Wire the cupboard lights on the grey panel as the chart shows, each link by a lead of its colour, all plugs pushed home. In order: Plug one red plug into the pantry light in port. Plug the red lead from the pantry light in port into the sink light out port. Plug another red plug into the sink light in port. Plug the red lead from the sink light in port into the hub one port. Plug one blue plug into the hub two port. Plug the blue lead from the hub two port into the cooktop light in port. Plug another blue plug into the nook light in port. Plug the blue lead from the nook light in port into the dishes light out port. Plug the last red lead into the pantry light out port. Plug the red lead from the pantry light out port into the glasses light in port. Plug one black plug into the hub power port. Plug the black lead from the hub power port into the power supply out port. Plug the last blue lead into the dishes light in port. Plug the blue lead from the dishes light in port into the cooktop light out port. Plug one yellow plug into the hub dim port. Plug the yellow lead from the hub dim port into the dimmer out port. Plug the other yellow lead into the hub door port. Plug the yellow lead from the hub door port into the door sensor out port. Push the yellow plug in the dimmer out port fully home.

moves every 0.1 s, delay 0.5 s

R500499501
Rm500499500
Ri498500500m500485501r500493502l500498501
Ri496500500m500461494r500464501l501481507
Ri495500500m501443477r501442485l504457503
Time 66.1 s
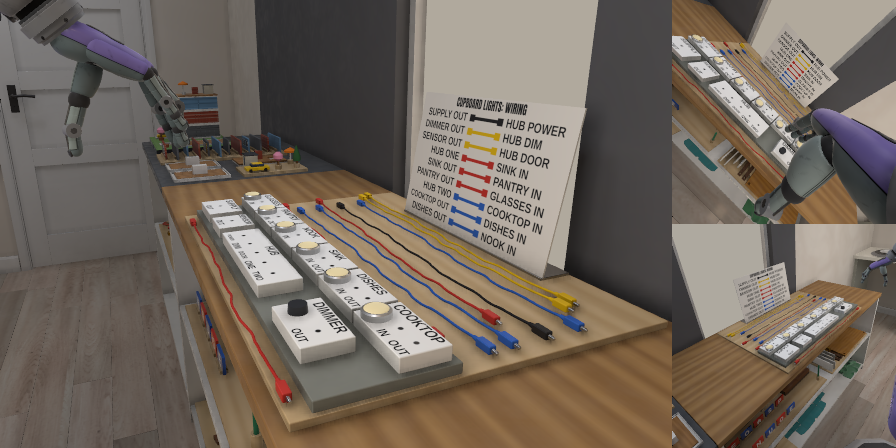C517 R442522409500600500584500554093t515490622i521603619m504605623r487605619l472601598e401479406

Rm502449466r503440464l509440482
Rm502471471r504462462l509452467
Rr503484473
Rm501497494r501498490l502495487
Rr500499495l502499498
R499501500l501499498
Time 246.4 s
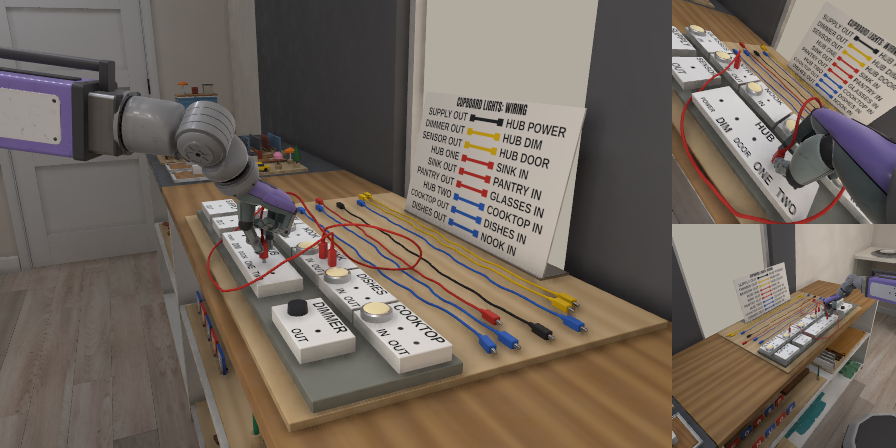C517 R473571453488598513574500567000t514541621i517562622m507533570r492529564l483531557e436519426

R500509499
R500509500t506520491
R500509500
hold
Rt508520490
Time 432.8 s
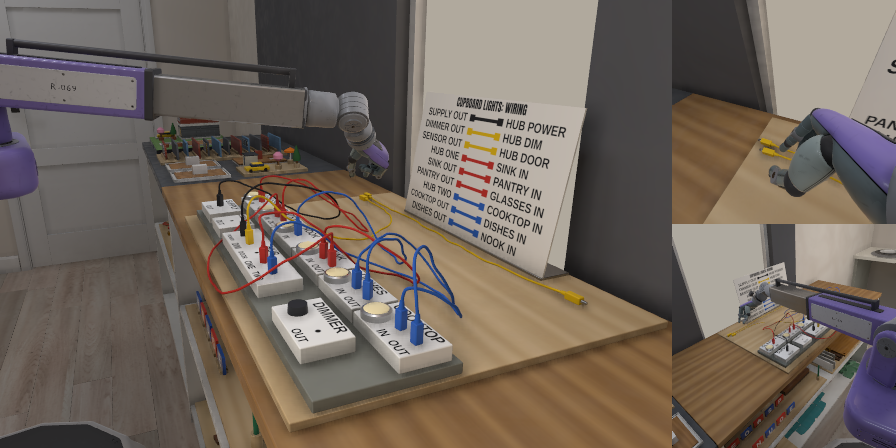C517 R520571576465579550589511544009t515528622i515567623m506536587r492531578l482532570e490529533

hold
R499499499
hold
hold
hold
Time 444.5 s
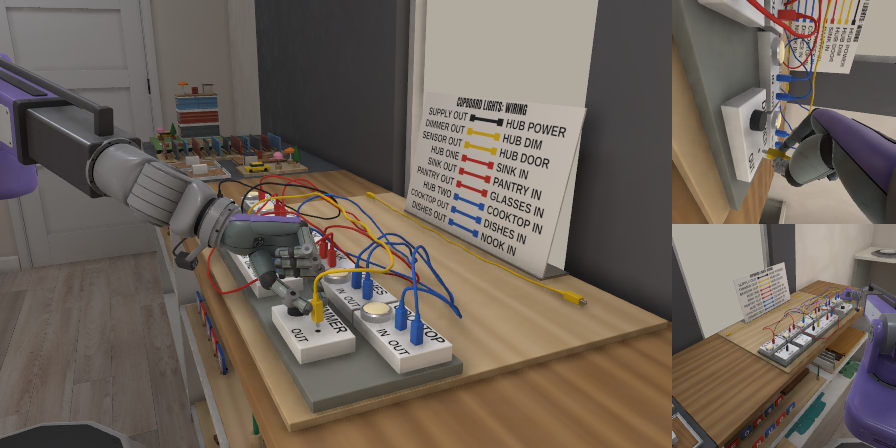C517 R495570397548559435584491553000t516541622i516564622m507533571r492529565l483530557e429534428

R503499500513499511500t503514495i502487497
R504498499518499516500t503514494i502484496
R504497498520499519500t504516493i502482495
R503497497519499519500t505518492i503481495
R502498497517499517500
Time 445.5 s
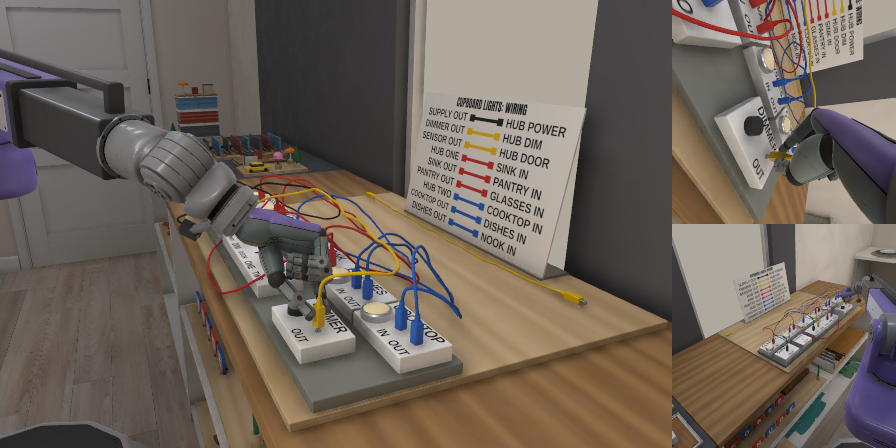C517 R496571397528587459585498553000t514541622i516562622m507533570r492529564l483530557e442522414

hold
R499502500
R499503500t504522490i503479494
R499504500
R499506499t505522490
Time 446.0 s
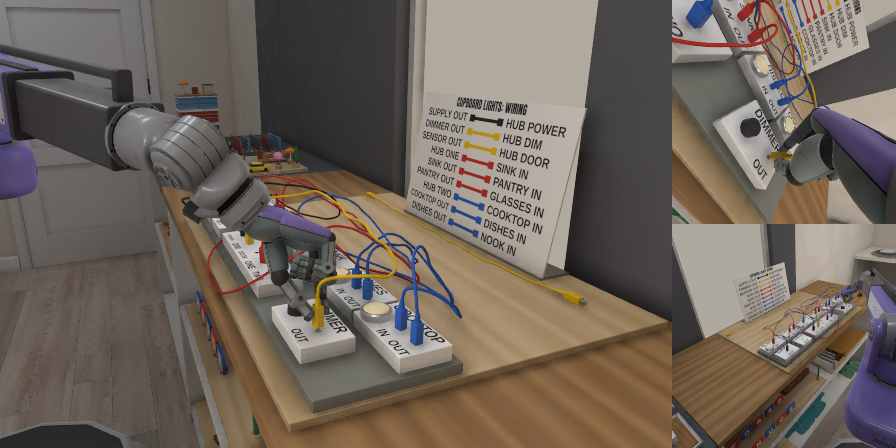C517 R495571397522591465585500553000t513542622i516563622m507533570r492529564l483530557e443521412

R499507499
R499507498
R500508499
R500509499
R500509499
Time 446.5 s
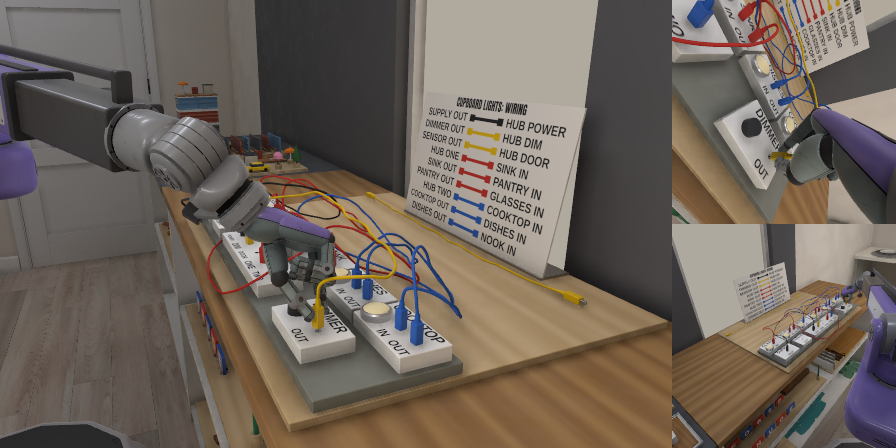C517 R495572397522591465585500553000t513542622i516563622m507533571r492529564l483530557e443522412

R500507498
hold
hold
R500505498t506520491i503481494m500499501r499500500l500501501
R500503498t505507496i502490498m500500506r499500503l500501504
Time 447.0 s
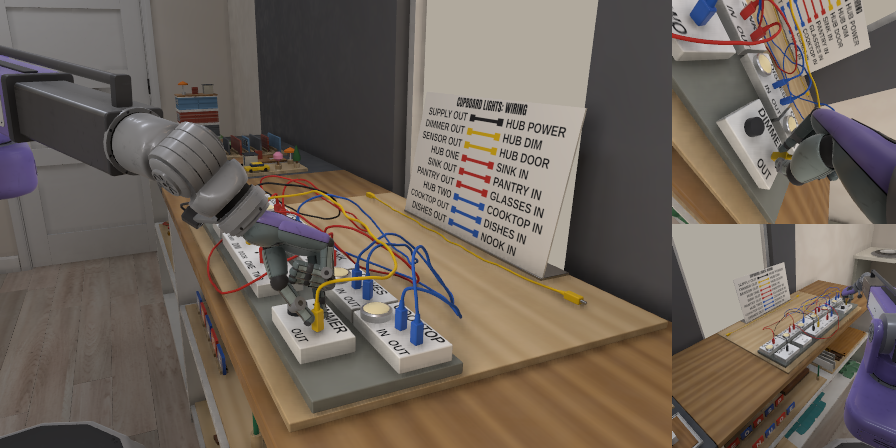C517 R495573397522591465585500553000t512542622i516563622m507533571r492529564l483530557e443523412

R500502498t503493500i500499500m500502512r499501509l500501511
R500501499500500500500t503488500i500502500m500503513r500501507l500500508
R500500499t502487500i499502500r500501505l500501505
Rt501492500m499502506r500501505l500501502
Rt500497500r500502505l500501502
Rr499502506l500501502
Rm500500501r499502505l500501504
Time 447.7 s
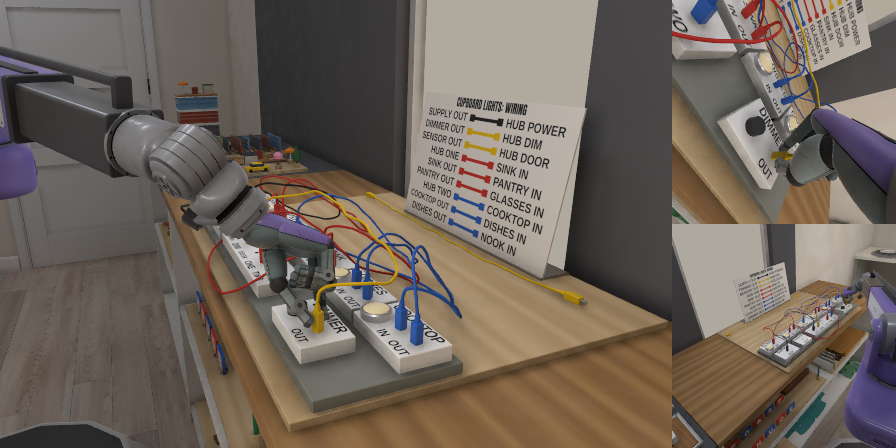C517 R495574397522591466585500553000t514539621i516564623m507534578r492529571l482531563e443523412

hold
Rt500501500i500499500
hold
hold
Rr501500499
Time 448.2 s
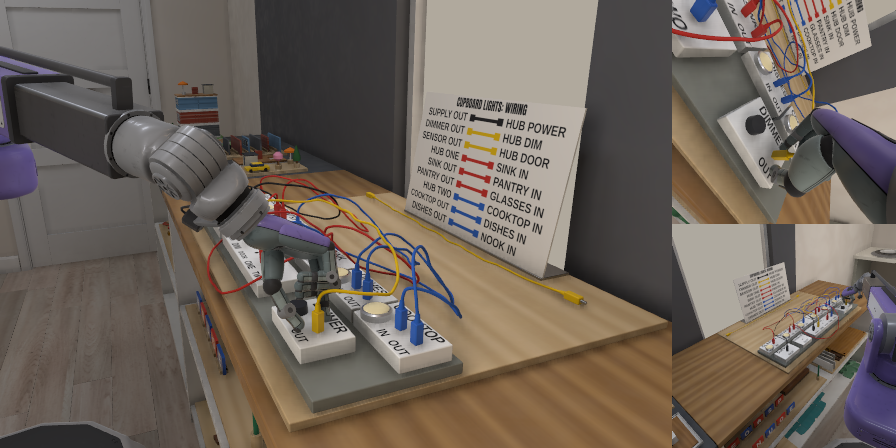C517 R495574396522591466585500553007t515529622i515567623m506536587r491532578l482532567e443523412

Ri500498499
hold
Rr500499499
Rr500499499
Rr500499499
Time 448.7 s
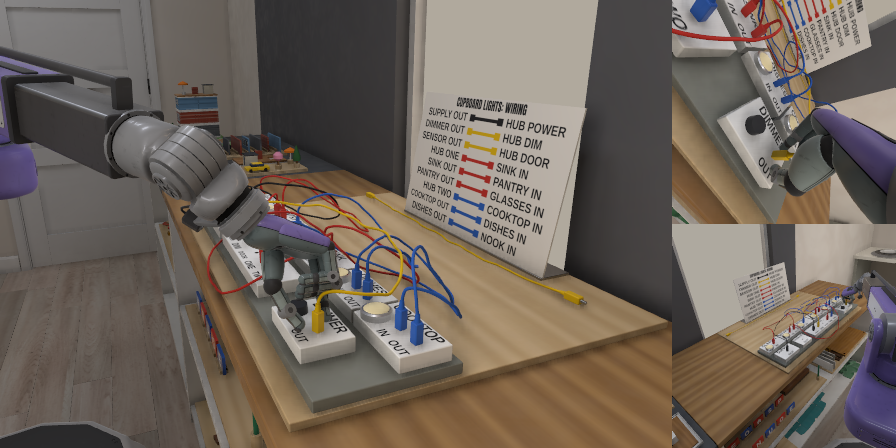C517 R495574396522591466585500553007t515530622i515567623m506536587r491532581l482533570e443523412

Ri501497499
Ri501495499r499500499
Ri501493499
Ri501491499
Ri501490498
Ri501489497r500500499
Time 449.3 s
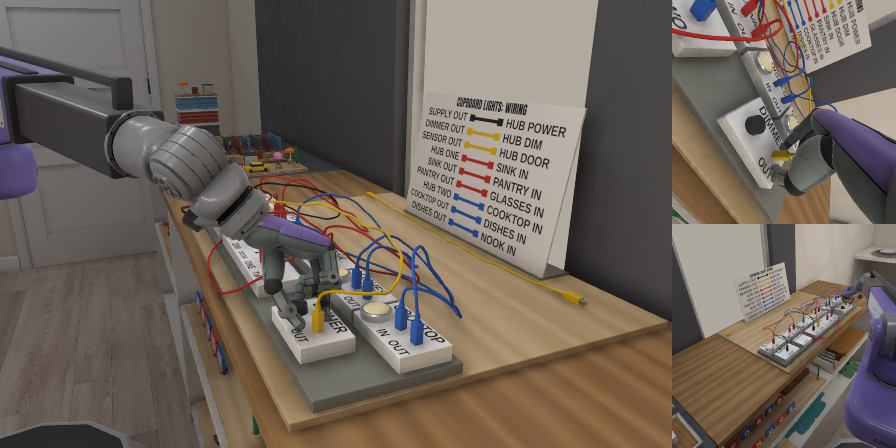C517 R495574396522591466585500553006t515530622i515566622m506536587r492531578l482533570e443523412

hold
Ri502489497
hold
hold
hold
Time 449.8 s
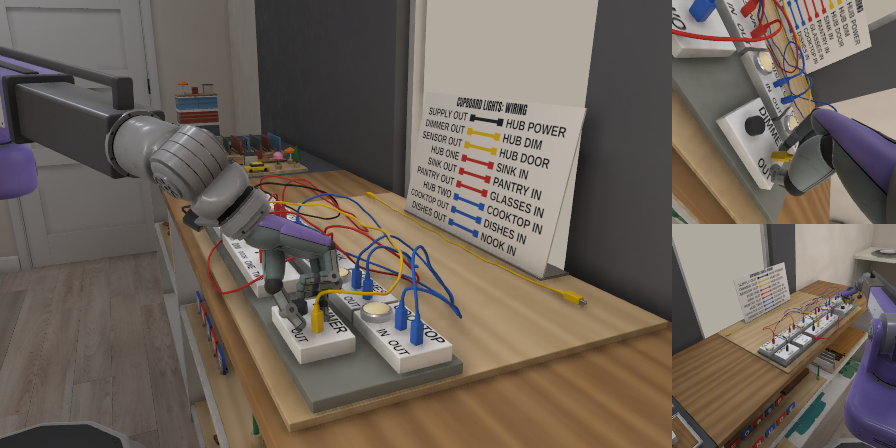C517 R496574397522591466585500553004t515530622i516562622m506536587r491531578l481532570e443523412

Rr501500500
Ri501491498
hold
R497497500
R496491502
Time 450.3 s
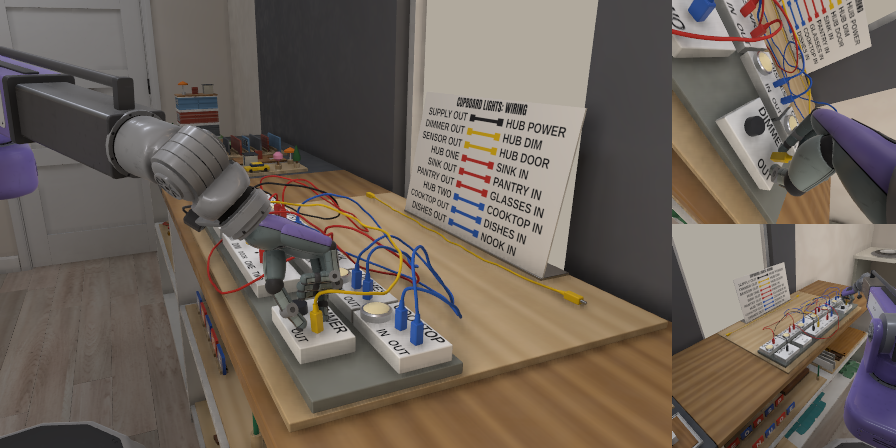C517 R496574397522591466585500553004t515530622i516561621m506536587r491531578l481532570e443523412

R494481505
R493465507r499500500
R494452510
R499447517501500501500i499505501
R503451527503500503500i498511503
R507462542506501504500i498511502
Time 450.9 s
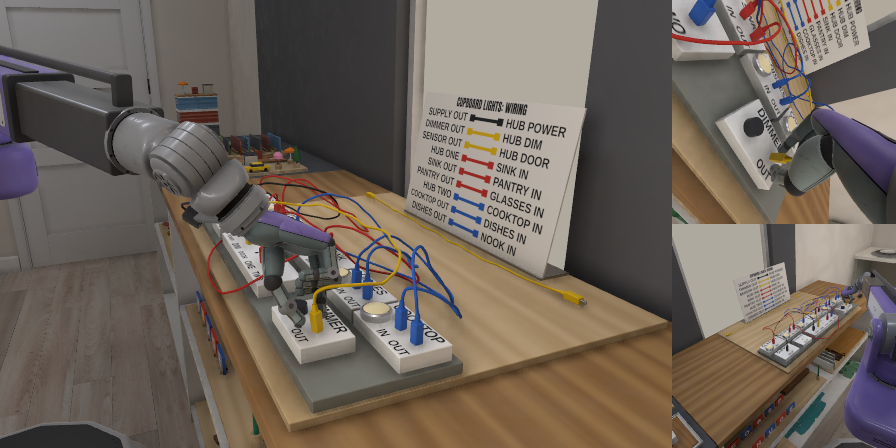C517 R495571397522591466585500553003t515530622i516560621m506536587r492531578l482533570e443521413

R510476555508502505500i499507501
R511486563509502506500
R511490564509502506500
R511493565509502506500
R511495564509502506500
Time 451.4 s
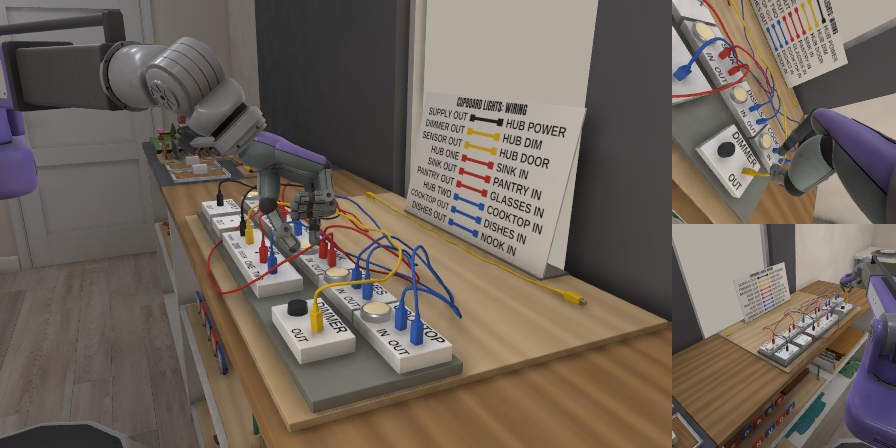C517 R495548408519593469585500553004t515530622i516563622m506536587r491531578l481532570e443500421

R512497565509502506500
R512498564509502506500
R511499565509502506500
R511499565509502506500
R511500564509501505500
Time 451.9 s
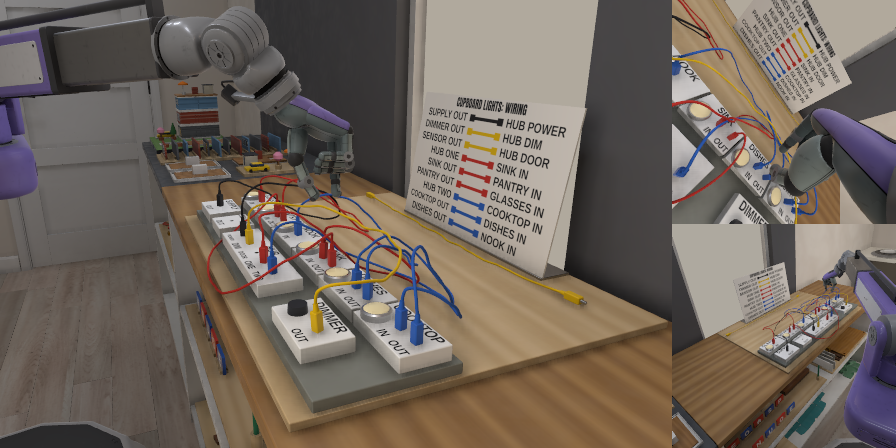C517 R500543441508598483587502550006t515530622i515565623m506536587r491531578l481532570e452495444

R511502563510501505500
R511504564510502506500
R511505564509502506500
R511507563509502505500
R510509563509502505500
